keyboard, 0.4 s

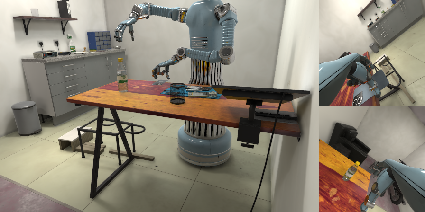R -219 34 1472, 0 100 0, -52 0 -86, 108, tips 16 23 127, 25 155 127, 7 155 127, -11 156 122, -28 155 104. L 11 312 1537, -1 100 0, 92 1 -39, 82, tips 16 -40 127, 25 -139 128, 6 -139 127, -9 -63 72, -21 -61 63. Camera 1067, -1 33 94, 100 3 0

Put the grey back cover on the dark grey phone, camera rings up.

L> d1 w1 e1
